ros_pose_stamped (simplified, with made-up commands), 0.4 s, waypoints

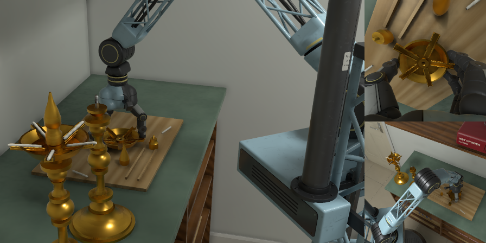R 647 368 45, 1 1 -100, 2 100 1, 133, tips 0 -76 176, 30 59 178, 0 81 176, -30 60 178. Base. Camera -689 796 756, 81 -39 -43, -42 -91 3
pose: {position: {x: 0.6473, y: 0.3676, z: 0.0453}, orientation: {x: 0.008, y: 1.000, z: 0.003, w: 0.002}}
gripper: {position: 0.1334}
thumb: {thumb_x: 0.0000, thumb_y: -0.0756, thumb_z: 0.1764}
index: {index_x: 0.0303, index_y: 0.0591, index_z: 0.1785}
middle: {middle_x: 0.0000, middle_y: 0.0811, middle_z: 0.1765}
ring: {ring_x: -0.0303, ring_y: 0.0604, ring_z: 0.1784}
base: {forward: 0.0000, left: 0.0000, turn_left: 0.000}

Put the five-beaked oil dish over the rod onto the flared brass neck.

pose: {position: {x: 0.5466, y: 0.3874, z: 0.1667}, orientation: {x: 0.071, y: 0.997, z: 0.002, w: -0.001}}
gripper: {position: 0.1186}
thumb: {thumb_x: 0.0000, thumb_y: -0.0650, thumb_z: 0.1776}
index: {index_x: 0.0303, index_y: 0.0587, index_z: 0.1785}
middle: {middle_x: 0.0000, middle_y: 0.0631, middle_z: 0.1793}
ring: {ring_x: -0.0303, ring_y: 0.0600, ring_z: 0.1785}
base: {forward: 0.0001, left: 0.0000, turn_left: 0.000}
